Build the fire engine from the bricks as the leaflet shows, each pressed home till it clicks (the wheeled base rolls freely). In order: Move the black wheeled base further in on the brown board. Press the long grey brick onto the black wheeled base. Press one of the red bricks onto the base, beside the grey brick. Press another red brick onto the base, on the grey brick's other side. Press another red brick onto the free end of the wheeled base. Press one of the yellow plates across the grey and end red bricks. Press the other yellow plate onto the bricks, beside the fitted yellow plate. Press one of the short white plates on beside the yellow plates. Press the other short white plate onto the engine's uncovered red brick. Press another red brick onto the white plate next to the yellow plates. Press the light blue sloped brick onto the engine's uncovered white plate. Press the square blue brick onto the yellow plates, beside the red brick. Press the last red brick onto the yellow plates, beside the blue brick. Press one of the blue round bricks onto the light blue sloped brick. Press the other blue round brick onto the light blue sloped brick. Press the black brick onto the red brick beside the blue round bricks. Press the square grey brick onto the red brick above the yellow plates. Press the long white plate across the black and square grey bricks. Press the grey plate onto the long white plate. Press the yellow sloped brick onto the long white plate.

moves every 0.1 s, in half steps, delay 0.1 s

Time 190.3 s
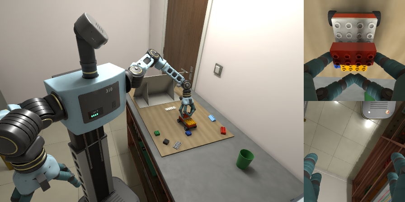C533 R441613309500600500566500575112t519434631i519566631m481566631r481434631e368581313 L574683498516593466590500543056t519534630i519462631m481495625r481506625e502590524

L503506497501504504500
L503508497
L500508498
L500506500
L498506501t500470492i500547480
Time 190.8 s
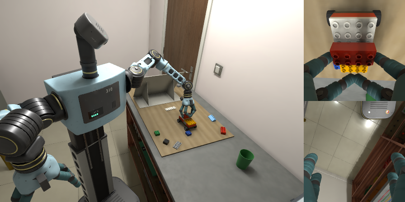C533 R441613309500600500566500575112t519434631i519566631m481566631r481434631e368581313 L575685498514593466591502541056t519534630i519462631m481495625r481505625e504591524

L498510501
L498516500
L500522500
L500528498
L502530500t500468490i500547483
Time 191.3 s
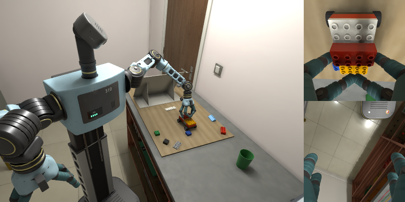C533 R440613308500600500566500575112t519434631i519566631m481566631r481434631e368581313 L575686498514593467591501541056t518535630i519462630m481495625r481506625e505591523

L502528500498500501500
L500518502
L498506501
L498502501
L496498501
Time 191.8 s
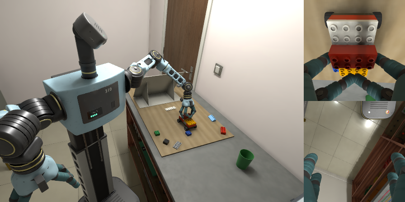C533 R440613308500600500566500575112t519434631i519566631m481566631r481434631e368581313 L575687498514593467591501541056t518534630i519462630m481495625r481505625e506592523

L496498499
L496498499
hold
hold
hold
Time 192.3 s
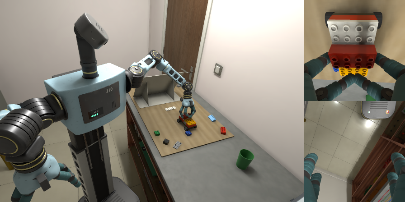C533 R441613309500600500566500575112t519434631i519566631m481566631r481434631e368581313 L575687498513593466591502541056t518534630i519461631m481495625r481505625e505591523

hold
hold
L498500500
L498502500
L498504500
L498504501
